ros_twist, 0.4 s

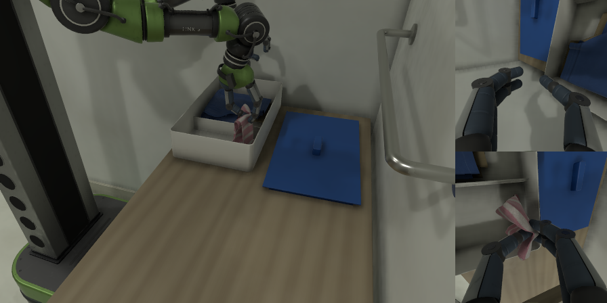R 571 123 129, 32 1 -95, 95 2 32, 0, tips 0 -7 143, 12 4 146, -12 6 146. L 533 358 221, 74 2 -67, -67 -2 -74, 27, tips 0 22 145, 12 -21 146, -12 -22 146. Base. Camera 785 -626 574, -28 76 -58, 94 34 -1

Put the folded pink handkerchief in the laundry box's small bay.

right_twist: {linear: {x: -0.017, y: 0.001, z: 0.013}, angular: {x: -0.15, y: -0.05, z: 0.38}}
right_gripper: {position: 0.000}
right_thumb: {thumb_x: 0.000, thumb_y: 0.000, thumb_z: 0.000}
right_index: {index_x: 0.000, index_y: 0.000, index_z: 0.000}
right_middle: {middle_x: 0.000, middle_y: 0.000, middle_z: 0.000}
left_twist: {linear: {x: 0.000, y: 0.000, z: 0.000}, angular: {x: 0.00, y: 0.00, z: 0.00}}
left_gripper: {position: 0.026}
left_thumb: {thumb_x: 0.000, thumb_y: 0.000, thumb_z: 0.000}
left_index: {index_x: 0.000, index_y: 0.000, index_z: 0.000}
left_middle: {middle_x: 0.000, middle_y: 0.000, middle_z: 0.000}
cmd_vel: {linear: {x: 0.000, y: 0.000}, angular: {z: 0.000}}
